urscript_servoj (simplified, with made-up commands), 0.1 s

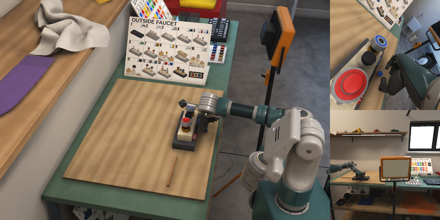R joints 102 134 -102 105 -136 85 -96, 89 -699 48, -2 0 -100, -35 -94 0, 15, tips 17 26 107, 17 68 108, 6 44 74, -10 40 66, -21 39 59. Torso joints 683. Base. Camera 440 607 1152, -11 -79 -60, -99 13 0
servoj([1.7844, 2.3439, -1.7791, 1.8341, -2.3800, 1.4876, -1.6813])
rq_move(215)
set_thumb([0.017, 0.026, 0.107])
set_index([0.017, 0.068, 0.108])
set_middle([0.006, 0.044, 0.074])
set_ring([-0.010, 0.040, 0.066])
set_little([-0.021, 0.039, 0.059])
set_torso([0.683])
set_base([0.000, 0.000, 0.0000])

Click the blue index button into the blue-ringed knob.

servoj([1.7853, 2.3419, -1.7869, 1.8295, -2.3825, 1.4809, -1.6785])
rq_move(214)
set_thumb([0.017, 0.025, 0.107])
set_index([0.016, 0.068, 0.108])
set_ring([-0.010, 0.040, 0.065])
set_little([-0.022, 0.039, 0.060])
